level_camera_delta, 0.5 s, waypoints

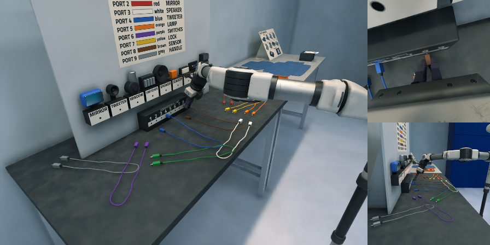R 3 449 1039, -36 89 29, 62 0 78, 12. Base. Camera 497, -2 47 88, 100 4 0

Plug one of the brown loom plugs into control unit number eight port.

R490500508500499501488 B500500500
